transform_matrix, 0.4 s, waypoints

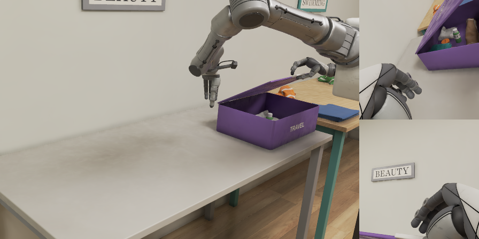R 417 -167 320, 43 74 -52, 78 -1 62, 21, tips 15 31 134, 25 69 135, 6 69 135, -11 69 132. L 486 341 252, -4 -4 -100, -65 76 0, 85, tips 10 0 134, 25 -101 136, 6 -102 135, -11 -102 132. Base. Camera -479 1556 667, 65 -69 -31, -71 -70 7
right matrix: -0.457 0.782 0.425 0.417 0.669 -0.013 0.743 -0.167 0.586 0.624 -0.517 0.320; gripper: 0.021; thumb: 0.015 0.031 0.134; index: 0.025 0.069 0.135; middle: 0.006 0.069 0.135; ring: -0.011 0.069 0.132
left matrix: -0.762 -0.646 -0.044 0.486 -0.645 0.763 -0.042 0.341 0.060 -0.004 -0.998 0.252; gripper: 0.085; thumb: 0.010 0.000 0.134; index: 0.025 -0.101 0.136; middle: 0.006 -0.102 0.135; ring: -0.011 -0.102 0.132
base: 0.000 0.000 0.000

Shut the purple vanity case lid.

right matrix: -0.514 0.716 0.473 0.393 0.668 -0.013 0.744 -0.166 0.539 0.698 -0.472 0.270; gripper: 0.022; thumb: 0.015 0.032 0.135; middle: 0.007 0.070 0.135; ring: -0.011 0.070 0.132
left matrix: -0.762 -0.646 -0.044 0.487 -0.645 0.763 -0.042 0.342 0.061 -0.004 -0.998 0.252; thumb: 0.011 0.000 0.134
base: 0.000 -0.001 0.000
